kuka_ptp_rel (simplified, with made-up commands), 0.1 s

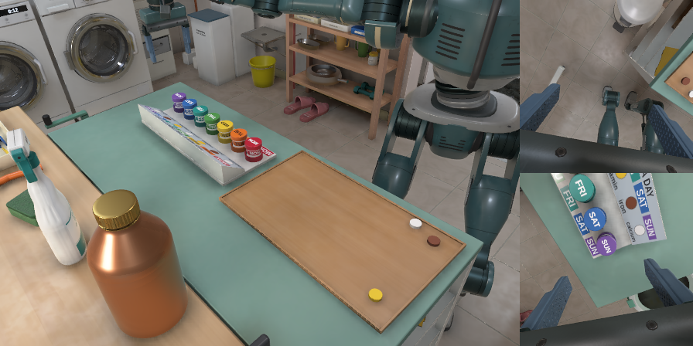R joints 117 98 -89 57 -110 111 77, 214 -752 188, -1 -1 -100, 85 -53 0, 90. L joints 115 51 -98 101 -72 98 -130, 446 242 235, 0 0 -100, 0 -100 0, 110. Torso joints 333. Base. Camera 1046 -31 596, -69 -38 -62, -45 89 -5

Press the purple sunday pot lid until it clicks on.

END
